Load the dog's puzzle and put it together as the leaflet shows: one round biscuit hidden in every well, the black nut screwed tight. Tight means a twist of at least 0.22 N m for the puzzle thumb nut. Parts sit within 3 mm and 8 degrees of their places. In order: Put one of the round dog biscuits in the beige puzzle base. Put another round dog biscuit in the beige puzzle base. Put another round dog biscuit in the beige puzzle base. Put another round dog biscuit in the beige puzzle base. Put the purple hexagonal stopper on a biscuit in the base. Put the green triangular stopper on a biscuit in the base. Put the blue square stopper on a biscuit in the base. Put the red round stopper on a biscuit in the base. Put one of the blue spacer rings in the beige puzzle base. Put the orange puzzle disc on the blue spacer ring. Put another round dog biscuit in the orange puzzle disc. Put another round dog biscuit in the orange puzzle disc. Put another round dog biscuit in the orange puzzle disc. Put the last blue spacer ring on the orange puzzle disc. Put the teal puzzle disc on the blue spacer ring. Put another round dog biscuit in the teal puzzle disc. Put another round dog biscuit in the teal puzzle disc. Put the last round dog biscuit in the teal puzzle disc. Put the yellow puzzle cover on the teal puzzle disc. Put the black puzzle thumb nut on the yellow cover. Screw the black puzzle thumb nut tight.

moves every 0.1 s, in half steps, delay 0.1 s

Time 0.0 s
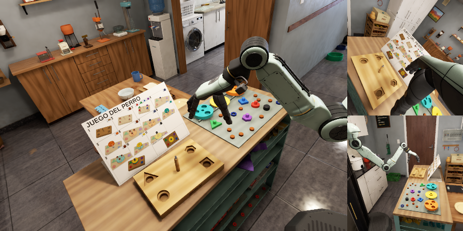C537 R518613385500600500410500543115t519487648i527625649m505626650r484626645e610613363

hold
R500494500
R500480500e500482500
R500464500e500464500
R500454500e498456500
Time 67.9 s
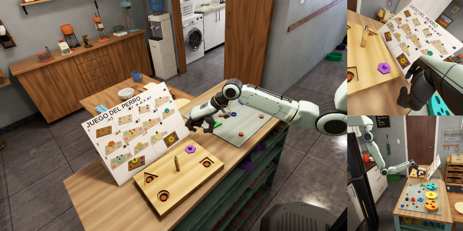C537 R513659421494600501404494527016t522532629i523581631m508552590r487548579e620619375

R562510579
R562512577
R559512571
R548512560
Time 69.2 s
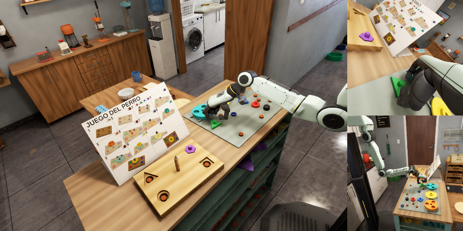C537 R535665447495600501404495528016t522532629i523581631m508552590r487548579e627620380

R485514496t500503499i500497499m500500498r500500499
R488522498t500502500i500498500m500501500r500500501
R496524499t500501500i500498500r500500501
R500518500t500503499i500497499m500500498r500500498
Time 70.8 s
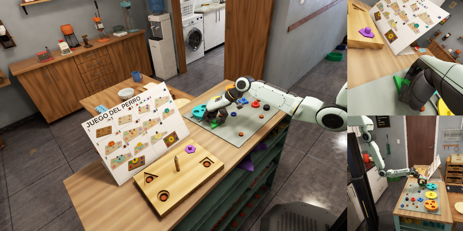C537 R532671446495600501404495528004t522539628i524570630m508552584r487549575e626620380

R498484496m500500496r500501497
R491472489m500500496r500501497
R470464472
R450462452500498500500m500501497r500501497
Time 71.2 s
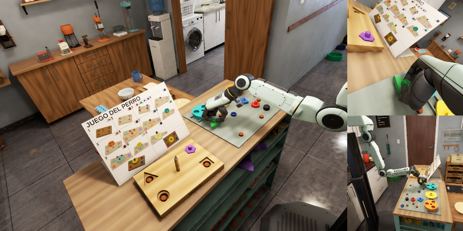C537 R531667444495600501404494528004t522539628i524570631m508552579r487549571e626620380

R431466430
R417470416500496500500
R410472411500496500500m500501499r500502498
R410474411500496500500
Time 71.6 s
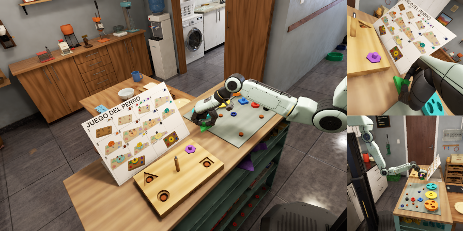C537 R515659429495600502404495526004t522539628i524570631m508553577r487551568e620619379

R410474411
R410474411498496500500
R412476410
R410476409500496502500
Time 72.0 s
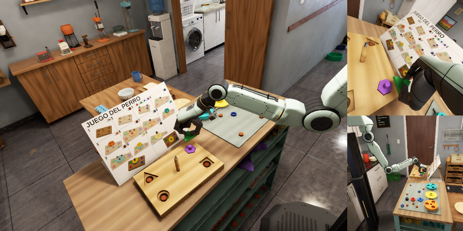C537 R495654409496600501403496524005t522539628i524570631m508554576r487552567e608616377

R410478409500496502500
R410480409
R410486411498496502500
R412494410
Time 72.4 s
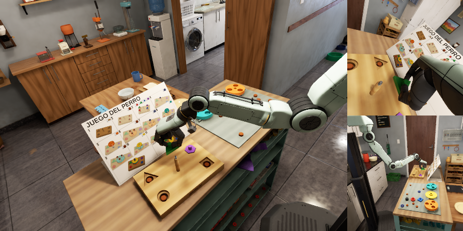C537 R474650389496600501403495522005t522539628i524570631m508554576r487552567e593610373

R417510416500496502500
R424526425
R442540443
R463550464
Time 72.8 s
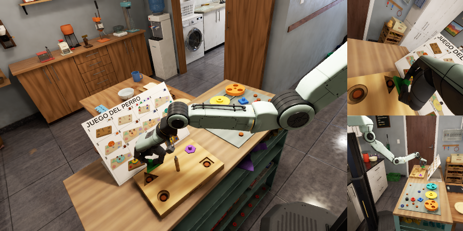C537 R457653371496600501402496520005t522539628i524570631m508554576r487552567e577599367

R484546484
R496532497
R500518502
hold
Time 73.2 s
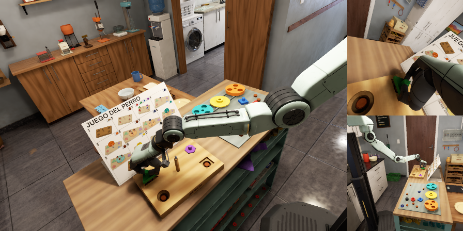C537 R453661368495600501402495520005t522539628i524570631m508554576r487552567e572595365

hold
hold
R500502500500498500500
R500506502502498500500
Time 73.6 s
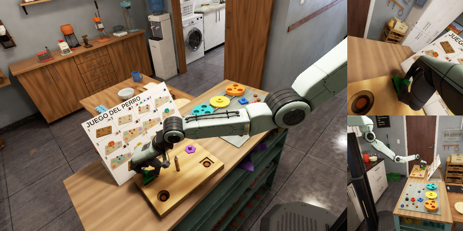C537 R453662368495600501402495520005t522539628i524570631m508554576r487552567e572595365

R498508502504500501500
R498510500
R500510500
R500510500
